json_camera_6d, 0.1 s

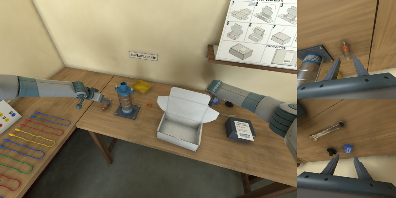R 486 -15 939, 48 17 86, -71 -50 50, 60. L -304 10 923, 21 22 95, -93 -27 27, 50. Base. Camera 728, 0 -71 -71
{"right": {"position": [0.486, -0.015, 0.939], "rotation": [-0.518, 0.847, 0.119, -0.708, -0.502, 0.496], "gripper": 0.060}, "left": {"position": [-0.304, 0.010, 0.923], "rotation": [-0.312, 0.939, -0.145, -0.926, -0.267, 0.269], "gripper": 0.050}, "base": [0.000, 0.000, 0.000]}

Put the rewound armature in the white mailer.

{"right": {"position": [0.486, -0.015, 0.939], "rotation": [-0.518, 0.847, 0.118, -0.708, -0.502, 0.497], "gripper": 0.060}, "left": {"position": [-0.301, 0.027, 0.954], "rotation": [-0.301, 0.942, -0.150, -0.932, -0.257, 0.257], "gripper": 0.050}, "base": [0.000, 0.000, 0.000]}
